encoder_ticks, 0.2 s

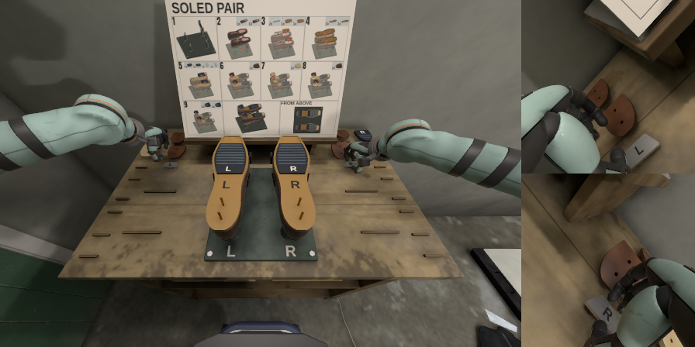R joints 78 78 -65 103 80 -61 62, 620 -287 6, 0 0 -100, 99 14 0, 15, tips 14 20 90, 14 59 92, 5 37 62. L joints 87 81 -68 105 85 -71 74, 619 291 58, 0 0 -100, -100 -1 0, 18, tips 14 -18 90, 14 -61 92, 5 -37 63. Torso joints 123. Base. Head 0 33. Camera 236 0 420, 64 0 -76, 0 -100 0
2935,2940,1307,3218,2953,1353,2750,15,14,20,90,14,59,92,5,37,62,3036,2970,1276,3244,3014,1238,2890,18,14,-18,90,14,-61,92,5,-37,63,123,0,0,2048,2049,2419

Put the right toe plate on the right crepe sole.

2936,2940,1307,3218,2955,1352,2750,11,14,23,90,15,54,92,5,37,62,3018,2966,1256,3246,2971,1278,2894,18,14,-18,90,14,-61,92,5,-37,62,122,0,0,2048,2047,2417
